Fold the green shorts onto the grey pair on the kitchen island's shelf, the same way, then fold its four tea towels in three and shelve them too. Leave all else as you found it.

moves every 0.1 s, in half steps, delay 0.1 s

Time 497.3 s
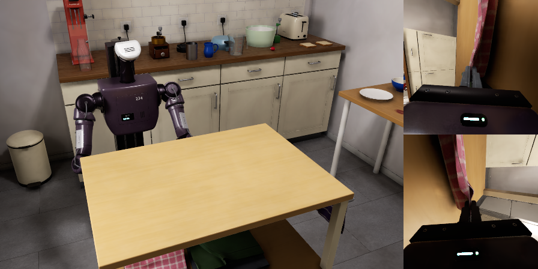C528 R431780508520553418519415450003e358736618 L476780524512552415481585549003e484731659

R483532543515498505500 L484530541515498505500
R484530541514498504500 L484528541514498504500
R488522532511498505500 L489524535512498503500
R490514522507498503500 L491518525507498503500
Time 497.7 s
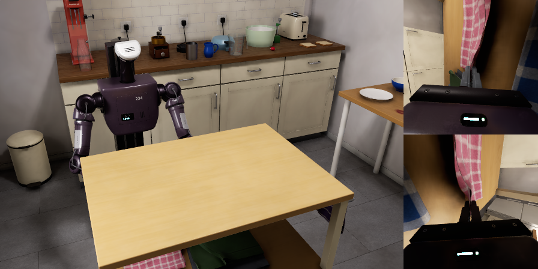C528 R427787517520562424523422442003e353738622 L473787533511561421477579557003e485734664

R494508513 L495508511504500502500
R498502506502500501500
hold
hold
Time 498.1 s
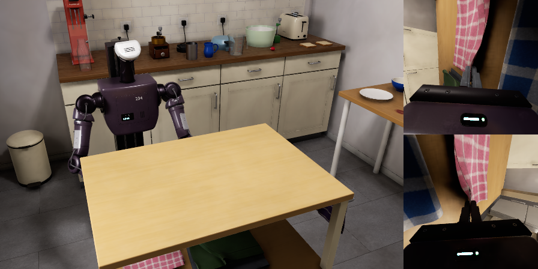C528 R426788519520564426524424440003e352739623 L472789535511563423477577559003e485735664

hold
hold
R503494499501500498510 L500494500502498501510
R504490495501500498521 L502490496502498501521
R502488494 L502488494
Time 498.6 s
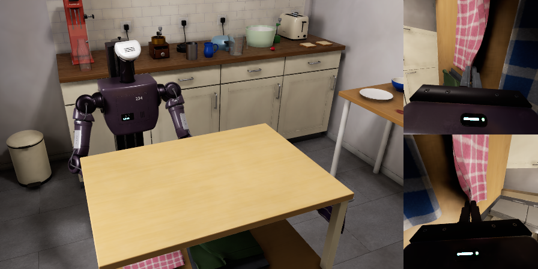C528 R427787518520564426523423440003e353738623 L472787535512563424476576560014e484734664

R502490494 L504490495
R501492498 L503492499
R498496504 L501494503
R498498510 L500496509
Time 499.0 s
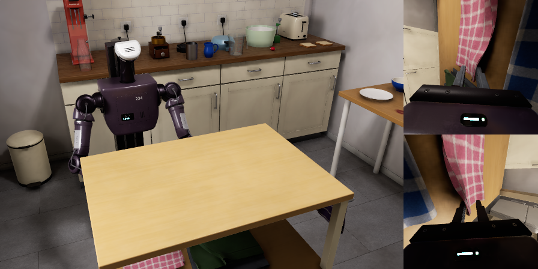C528 R427786518520564426523424440024e353738622 L473786534511564424476576560024e485734663

R496498514 L500498515
R495498522 L496498524
R494496530 L494498530
R491496535 L496496535
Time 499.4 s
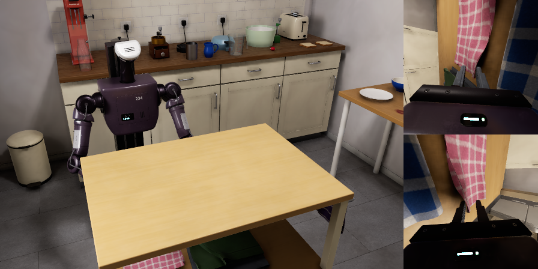C528 R426786523520564426523424440024e350739625 L472786540512564424476576560024e487736668

R492494538 L496494540
R504488530498500499500 L503488532499500497500
R519482521497498497500 L511482524497498497503
R535474526497498497500 L517474525497496497500
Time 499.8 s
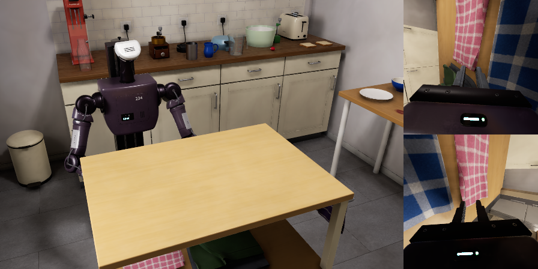C528 R428783529522563426523423441024e346740627 L473783546513562423476577559024e490738675

R541466535497496497503 L522466534497496497500
R532460542496496494500 L517460542495498496500
R515462550496496494504 L508460552495498496500
R505460554495496496500 L500460555495498496500
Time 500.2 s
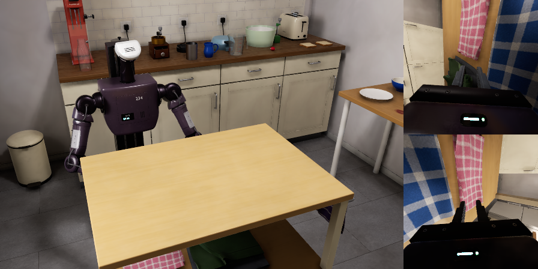C528 R434775539526560425522420444028e344741629 L476775557517560422478580556027e497738683

R497460557495496496500 L498460556495496496500
R495462557496496494500 L498462556495496496500
R494464554496496494500 L498462556495498496503
R496470544497496497500 L498470545
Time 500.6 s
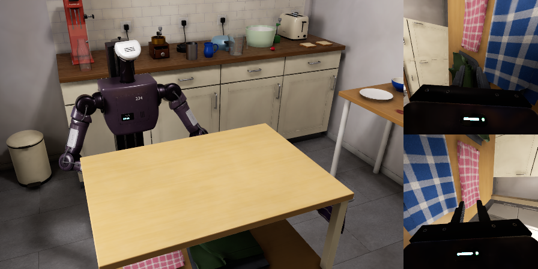C528 R432767551531557424520418447028e336740632 L476767569520557420479582553027e504737693

R497478531498498499500 L497478531498498499500
R499488517498498499500 L497488516
hold
hold
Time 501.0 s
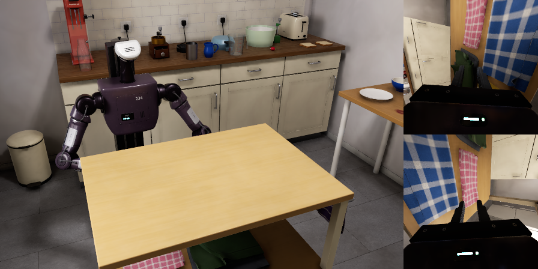C528 R432765554532556424520417448028e333739632 L475765572520556420479582552030e506736695

hold
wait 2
R494498519496500498500 L495498517494500498500
R488496538492498494503 L488496536489502495500
R481496559486496492500 L481494559485502495500
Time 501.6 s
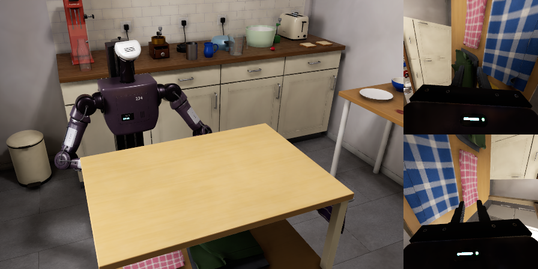C528 R431765558534553422519415450028e330738633 L474764575521553418481585549030e508734697

R477494573482494492504 L476494575481502494503
R474494580480494491500 L476496581480502491500
R473496582481494489500 L476496581478502490500
R474498580479494489500 L476496581477502492500
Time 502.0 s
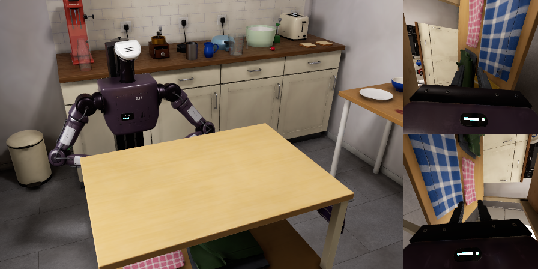C528 R425764575541539418515408463032e321736639 L469763592521539410486592536030e510733706

R475498577479494489500 L476498579475502491500
R478498571474494489500 L480500572474504491500
R480500566471494487500 L482502566470506489500
R482504562471492487500 L483502565470506489500
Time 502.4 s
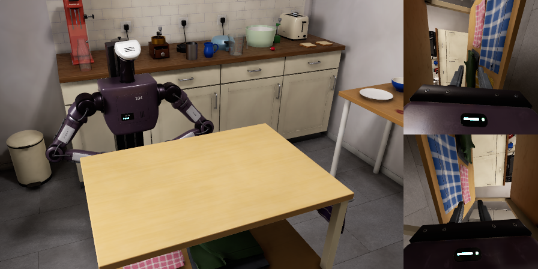C528 R420763593549516414506401485032e315734647 L464764610520516403495599515033e509733716

R482504562471492487500 L484502563470504489500e477506547
R482504557471492487500 L486504557470504489500e468508549
R485504550471492487500e502504531 L487506551470506489500e466510542
R492506534470492489500e507512538 L491506535468506488500e466514529
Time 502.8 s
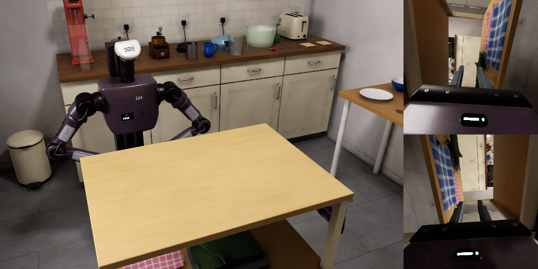C528 R416764604554495416498400505032e314734654 L461764621517495402502600495033e503734725

R496506520468494488500e518518538 L494506519469504486500e462520516
R498506506468496488500e529522534 L498506506471504487500e457522508
R502508496472496490500e533522530 L501508498471504487500e455522502
R502506494477498492500e532520523 L502508496476502490500e460520498
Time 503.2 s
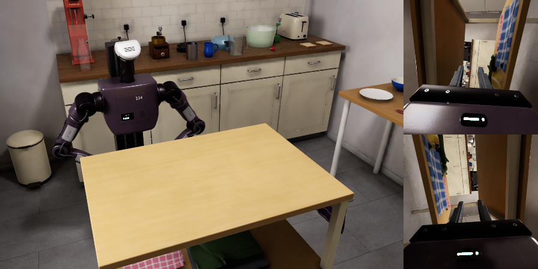C528 R416766605556472422489404527032e319739661 L461766623512471405511595472033e494739728

R502504496483498493500 L502504496483502493500e469516495
R501502498491498496500 L501502498
L500500500498500499500
hold
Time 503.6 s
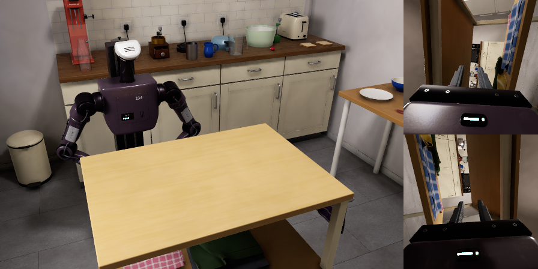C528 R416767605556464425486407535032e323741663 L461767623510463408514592465033e490741727

hold
hold
B500504500
B500510500
B500518500
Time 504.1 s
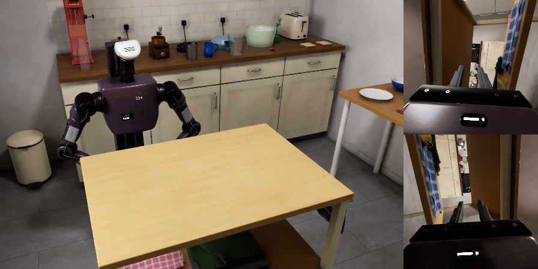C528 R418767605556464425486407535032e324741663 L462767623510463408514593465033e492741728

R501498503 B500525500
B499532499
B499538499
B499544500
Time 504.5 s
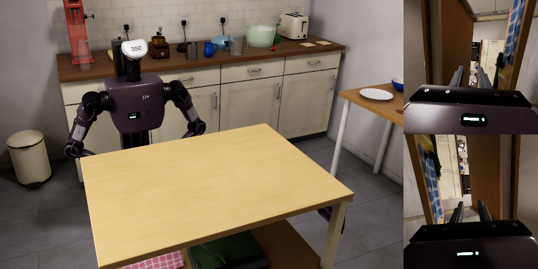C528 R428767610555464425486407535032e337741669 L473767628510463408514593465033e504741733

B499550500
B499555499
B499559499
B499562499
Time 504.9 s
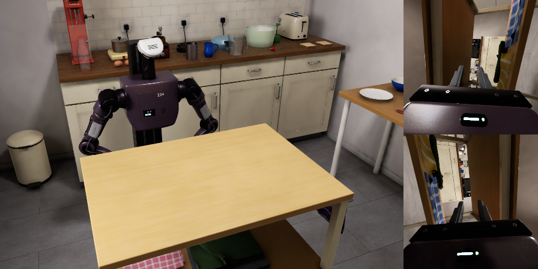C528 R452767620555464425486407535032e359741678 L497767638510463408514593465033e527741742

B499565499
B499568499
B499570499
B499570499
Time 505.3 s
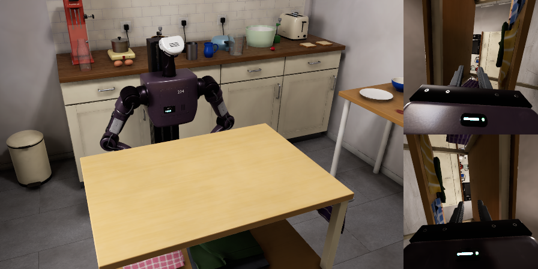C528 R479767632555464425487407535032e386741690 L524767649510463407514593465033e554741754

B499570500
B499570500
B499569499
B499566499
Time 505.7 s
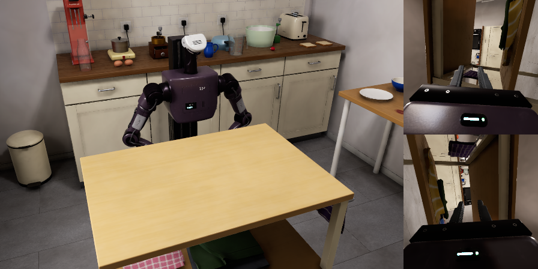C528 R505767642555464425487407535032e415741702 L550767660510463407514593465033e583741765

B499563499
B499559499
B499555499
B499550500
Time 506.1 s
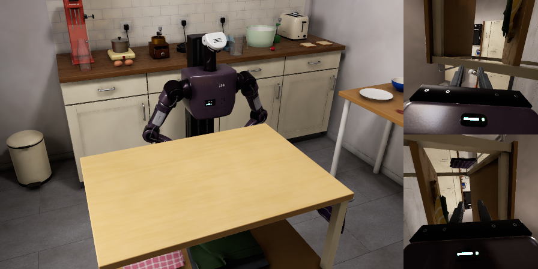C528 R530767653555464425487407535032e440741713 L575767670509463407514593465033e608741775

B499544500
B500539499
B500532499
B500526500
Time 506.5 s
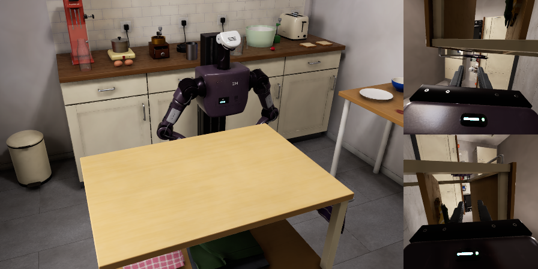C528 R547767660555464424487407535032e456741719 L592767677509463407514593465033e624741782

B500519500
B500511500
B499505500
B500503496
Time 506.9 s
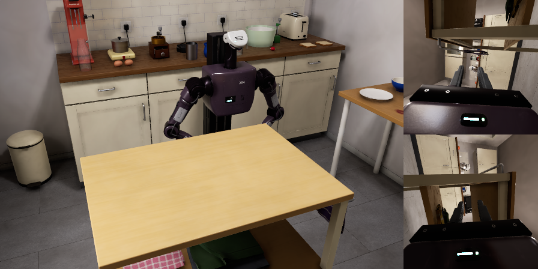C528 R554767663555464424487407535032e461741722 L599767680509463407514593465033e630741784

B500507490
B500513484
B500519477
B501525470
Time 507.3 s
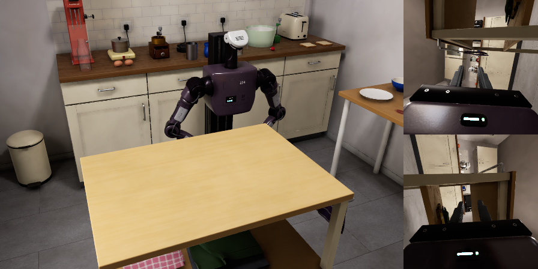C528 R554767664552464422488407535032e464741727 L600767679506463407513593464033e636741782

B501530464
L502500501 B501534459
B502539453
B502544447
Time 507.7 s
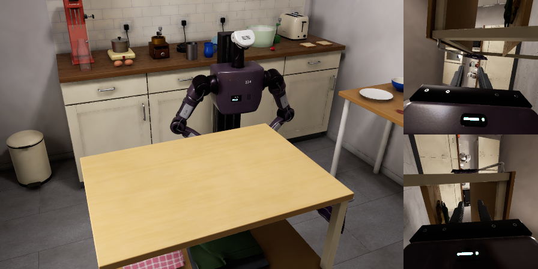C528 R556767667542464417492407536032e475741742 L603767677495463407508593463033e652741774

B502548441
B503551437
B504554434
B504558430
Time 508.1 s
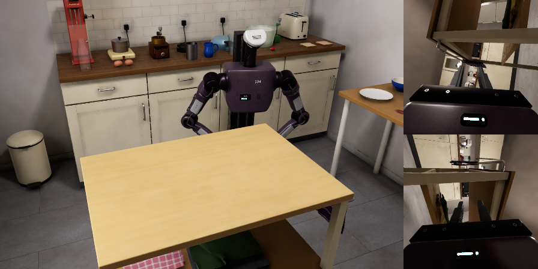C528 R560767673526464411499407537032e495741761 L609767674478463410501593462033e675741759

B504560426
B504563423
B505565421
B505566419
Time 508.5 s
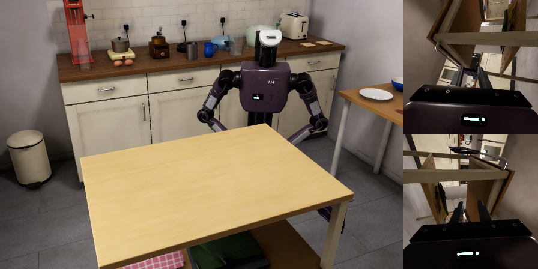C528 R568767678502464407509407536032e525741779 L615767667455463419491592463033e699741735

B505566418
B505567418
B505567418
B505567418
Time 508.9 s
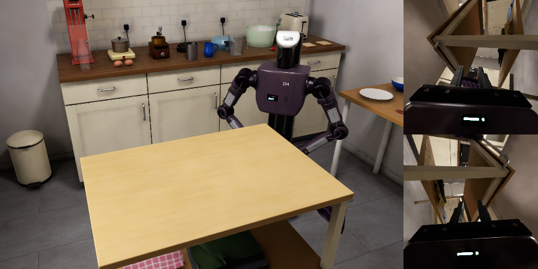C528 R575767682481464409517407533032e560741791 L618767660438463431483593466033e717741704

B505566419
B505565420
B505563422
B505561425
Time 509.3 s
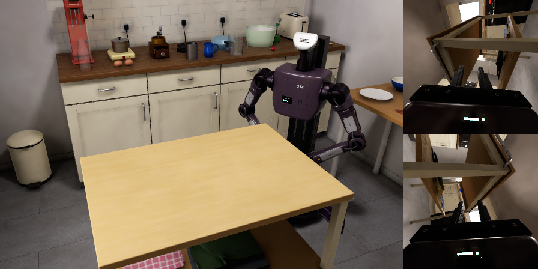C528 R583767683459464416524407528032e596741793 L620767651423463448475593471033e727741670

B504558429
B503555432
B503552436
B503549441
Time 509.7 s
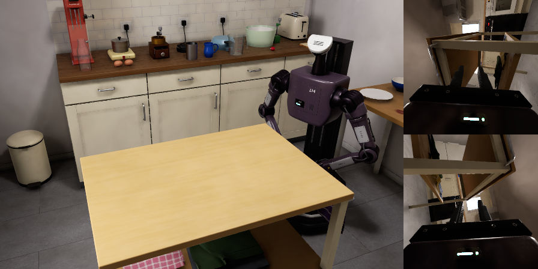C528 R592767683440464428530407521032e626741787 L620767643413463468469593478033e728741639

B502545446
B502540451
B501535457
B501530463
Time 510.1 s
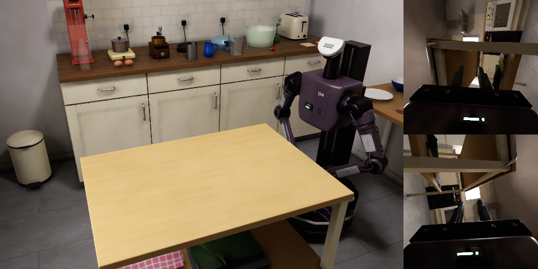C528 R597767681431464437533407517032e647741779 L619767638409463481466593482033e725741617

B501525469
B501520475
B500515482
B500509489
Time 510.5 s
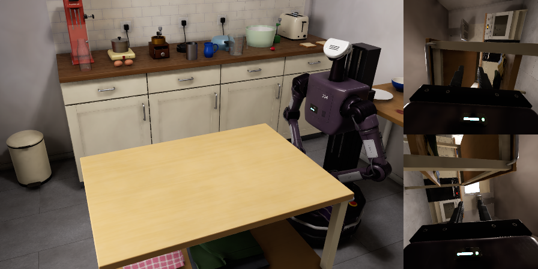C528 R599767680426464444534407514032e657741774 L617767635408463489465593486033e722741606

B500504495
B500505499
B500512500
B500521500
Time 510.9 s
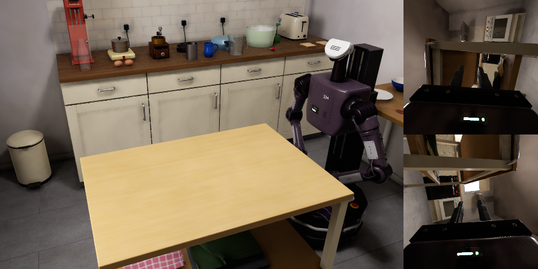C528 R600767679425464445535407514032e659741771 L618767634407463490465593486033e722741603

B500530500
B500539500
B500547500
B500553500
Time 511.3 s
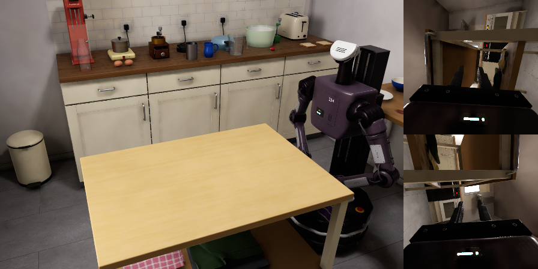C528 R606767666425464445535407514032e665741756 L623767620407463490465593486033e729741588

B500558500
B500562500
B500565500
B500567500
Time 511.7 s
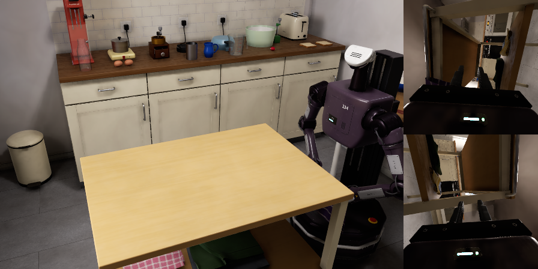C528 R617767637425464445535407514032e675741730 L634767592407463490465593486033e739741562

B500568500
B500567500
B500565500
B500562500
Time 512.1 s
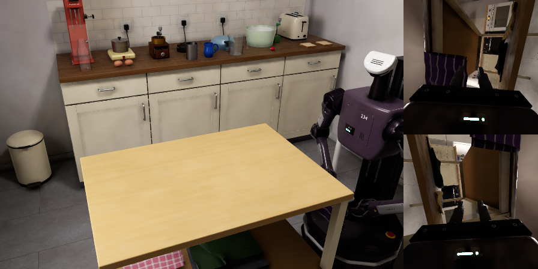C528 R628767610425464445535407513032e686741703 L645767564407463490465593486033e750741535

B500558500
B500553500
B500546500
B500538500
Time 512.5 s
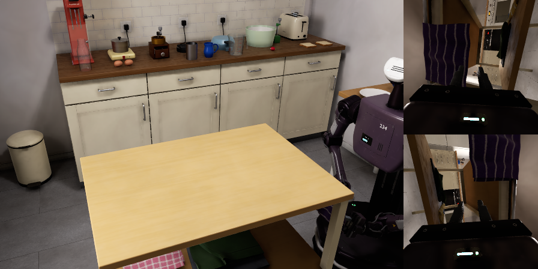C528 R636767589425464445535407513032e695741681 L653767544408463490465593486033e759741513

B500530500
B500522500
B500513500
hold
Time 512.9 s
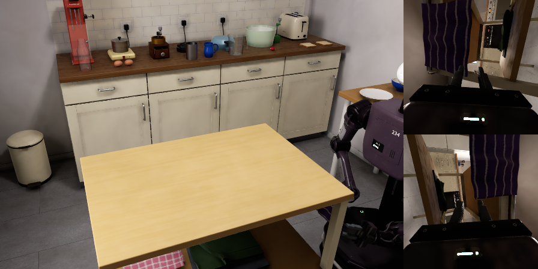C528 R640767578425464445535407513032e699741671 L658767533408463490465593486033e762741503

hold
R497498501498500506500 L496496498498500506500 B500500500
R494494498494500513500e511510479 L492494492494500513500e496510520
R492492494491500520500e521516466 L486492487493500521500e491516535
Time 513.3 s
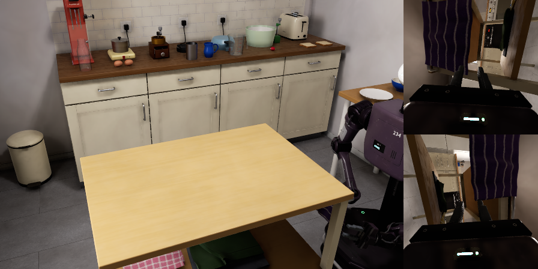C528 R640766578427459446539409515032e700742669 L657766532409459491460590484033e762742505

R491490496491500526500e524520454 L484490487491500525500e484520547
R488490497490500528500e523520447 L482488486489500526500e479522554
R488492497488500528500e523520438 L482488486488500528500e473522558
R488492497488500528500e521518433 L483488484490500528500e466520564
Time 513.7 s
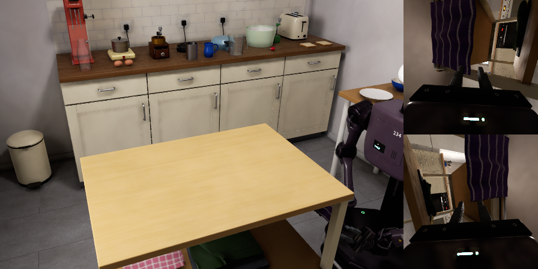C528 R638765577435443449554419521032e705746657 L654764529418443494445581478033e757746516

R491490496491500526500 L482490486491500526500e460516566
R493492497493500521500 L487492490491498520500e463510554
R494496498494500515500 L492494492494498515500e472506538
hold
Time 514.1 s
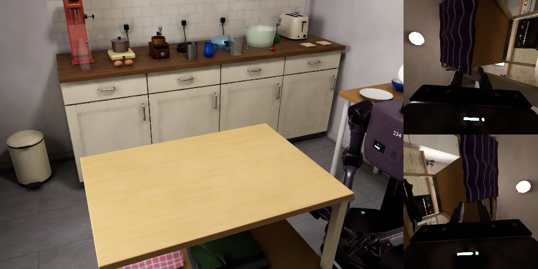C528 R635763576447430453568431526032e707749643 L650763526429429498432568473033e750749528

R502498501498500504500
hold
R500498500500500500500 L500500500
hold
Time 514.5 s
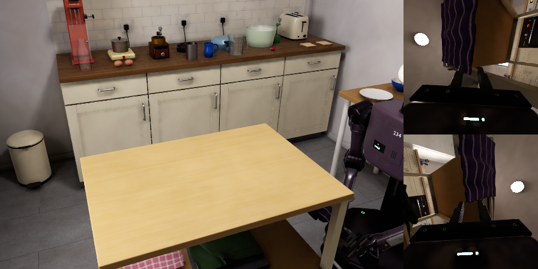C528 R636763576449428454569433527032e708749642 L650763526431428499431567472033e749749528

hold
hold
hold
R499496497 L500494500
R496490494 L498492499
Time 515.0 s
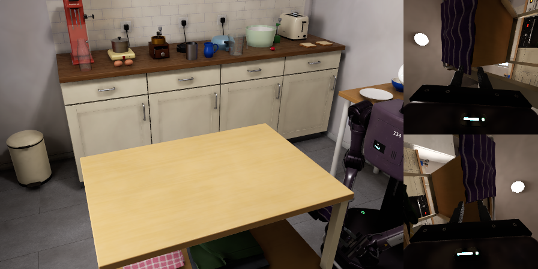C528 R635763576448428454569433527032e707749642 L650762526431428499431567472033e749749528

R491484490 L496488498
R489482486500500500503 L494484499502502501503
R489480484 L494484499
R489480484 L494484499
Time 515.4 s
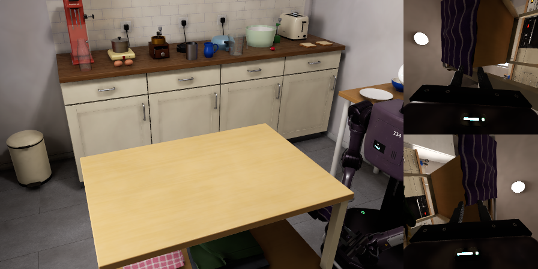C528 R633759573448428454569433527032e704749644 L648759525431428499431567473033e750749525

R489480484 L494484498
R489480484 L496484500
R492484488 L496486500
R494488493 L496490500
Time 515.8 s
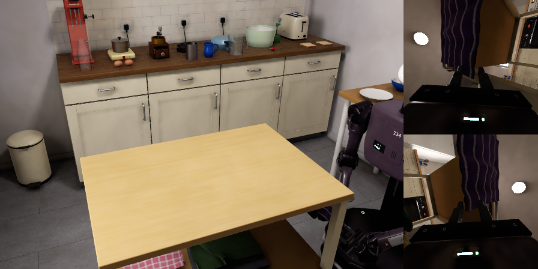C528 R630755569448428454569433527035e700749646 L647756525431428499431567473036e750748521

R497494497
hold
hold
R502500501500500500489 L502498501499500502488
hold
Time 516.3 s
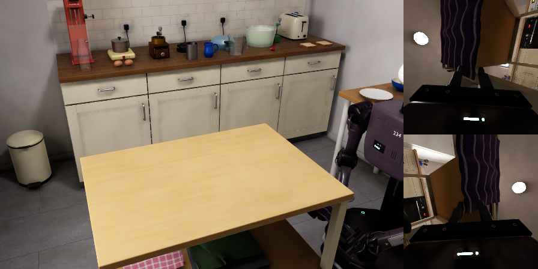C528 R630755569448428454569433527035e699749646 L647756525431428499431567473036e750748521

hold
hold
hold
hold
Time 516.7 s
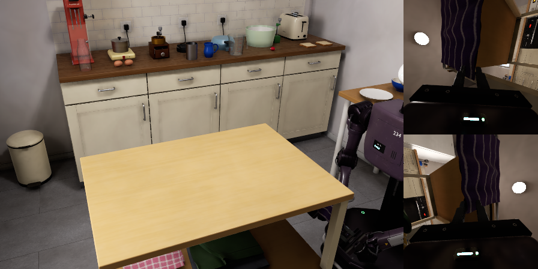C528 R630755569448428454569433527024e699749646 L647756525431427499430567473024e750749521

R500498500500500500488 L500498500500500500488
hold
hold
L502500501
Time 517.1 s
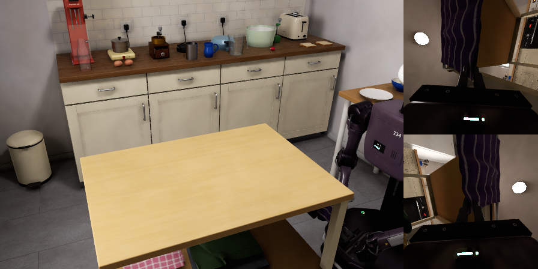C528 R630755569448428454569433527012e699749646 L646756525431428499430567473012e750749521

hold
hold
hold
hold
